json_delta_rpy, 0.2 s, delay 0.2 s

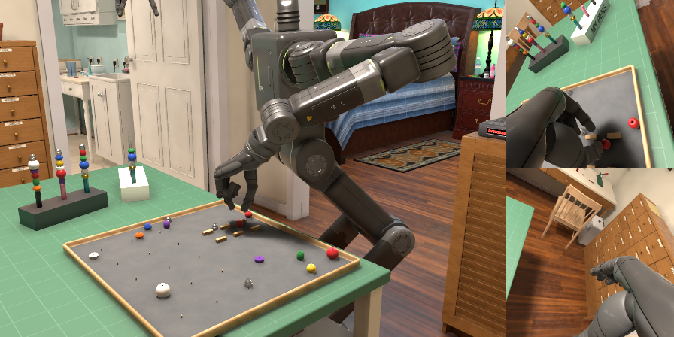R 414 -369 480, 0 0 -100, 100 0 0, 96, tips 15 -12 123, 21 106 124, 4 106 125, -13 107 122, -28 104 102. L 262 390 56, -1 -1 -100, -77 64 0, 7, tips 15 -30 123, 16 -61 125, 6 -43 74, -10 -40 65, -21 -39 59. Base. Camera 479 1350 423, -24 -93 -28, -97 26 -1

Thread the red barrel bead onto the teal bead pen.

{"right": {"position": {"x": 0.4, "y": 0.0, "z": -0.1}}, "left": {"grip": 0.09, "thumb": {"thumb_x": -0.1, "thumb_y": 5.4, "thumb_z": 2.4}, "index": {"index_x": 0.0, "index_y": -7.1, "index_z": 1.4}, "middle": {"middle_x": 0.0, "middle_y": 0.0, "middle_z": 3.0}, "ring": {"ring_x": 0.1, "ring_y": -0.1, "ring_z": 3.2}, "little": {"little_x": 0.6, "little_y": -0.2, "little_z": 2.5}}}
